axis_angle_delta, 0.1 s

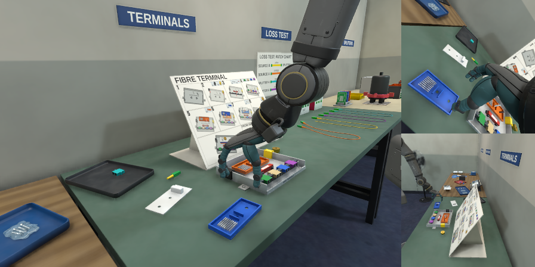R 414 -132 76, 0 0 -100, 84 -54 1, 64, tips 13 1 104, 20 77 106, 5 78 106. Base. Camera 410 302 292, 18 -95 -27, -98 -17 -5

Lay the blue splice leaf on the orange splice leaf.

position: 0.4 2.9 -2.6; rotation: 0.28 0.55 0.79 1.2; gripper: 6.4; thumb: 0.0 -0.1 0.0; index: 0.0 0.0 0.0; middle: 0.0 0.0 0.0
base: 0.0 0.0 0.0
